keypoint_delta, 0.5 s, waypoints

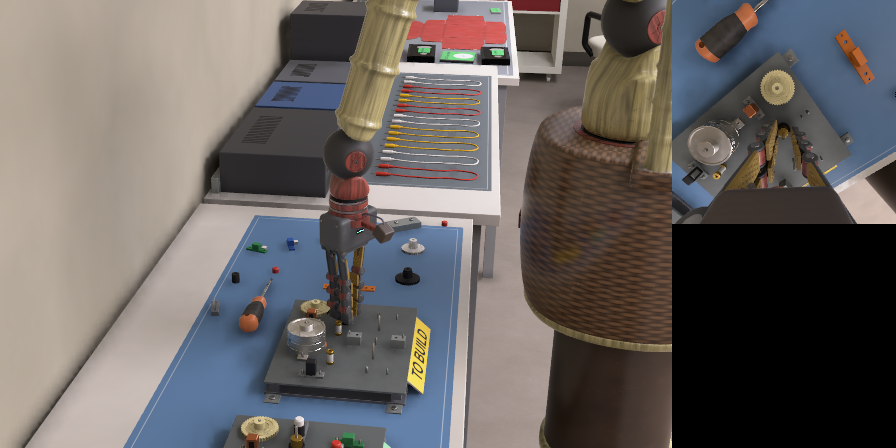R 21 793 1441, 0 100 0, 69 0 73, 21. Base. Camera 847, 0 41 91, 100 0 0

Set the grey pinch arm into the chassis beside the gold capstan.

R481450507494501498504501501 B500500500
